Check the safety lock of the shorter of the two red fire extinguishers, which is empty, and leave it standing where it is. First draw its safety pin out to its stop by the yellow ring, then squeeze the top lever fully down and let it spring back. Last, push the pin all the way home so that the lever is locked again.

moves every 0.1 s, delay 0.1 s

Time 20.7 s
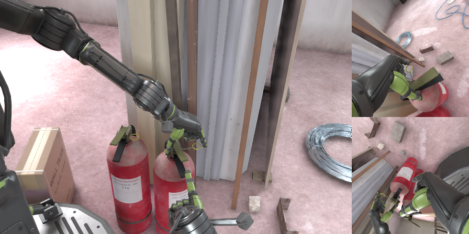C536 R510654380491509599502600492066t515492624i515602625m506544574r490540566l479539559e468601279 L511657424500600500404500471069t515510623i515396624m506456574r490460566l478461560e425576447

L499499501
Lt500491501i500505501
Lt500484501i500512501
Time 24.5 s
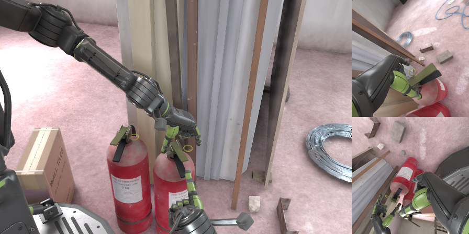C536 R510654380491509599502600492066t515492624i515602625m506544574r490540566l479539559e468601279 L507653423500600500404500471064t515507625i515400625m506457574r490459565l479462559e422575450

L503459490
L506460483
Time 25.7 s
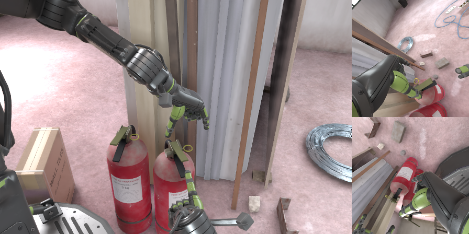C536 R510655380491509599502600492066t515492624i515602625m506544574r490540566l479539559e468601279 L510631414500600500404500471064t515507625i515400625m506457574r490459566l478461560e427565453

hold
hold
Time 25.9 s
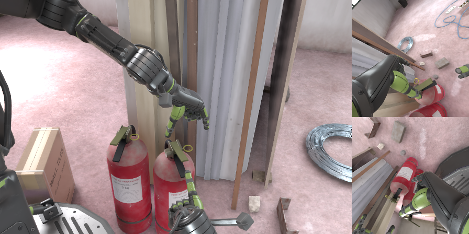C536 R510655380491509599502600492066t515492624i515602625m506544574r490540566l479539559e468601279 L510631414500600500404500471064t515507625i515400625m506457574r490459566l478461560e427565453

done
